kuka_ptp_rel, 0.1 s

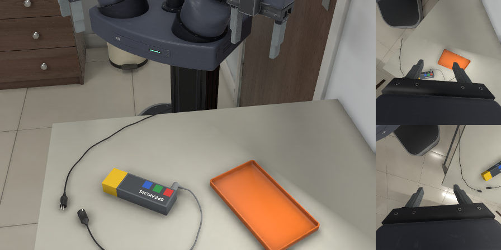R joints -43 37 -8 79 -11 77 67, 444 32 254, 0 0 -100, 45 89 0, 77. L joints 20 6 -4 85 -18 81 -30, 382 444 284, 0 0 -100, 14 99 0, 75. Torso joints 456. Camera 1062 703 700, -65 -39 -66, -52 86 0

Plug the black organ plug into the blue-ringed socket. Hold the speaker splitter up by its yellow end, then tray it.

R: PTP_REL {A1 -1.60, A2 0.27, A3 -2.61, A4 -0.08, A5 1.56, A6 -0.17, A7 10.61}
R: GRIP(37.1)
L: PTP_REL {A1 -1.16, A2 2.02, A3 1.07, A4 0.12, A5 -0.58, A6 -1.76, A7 -1.02}
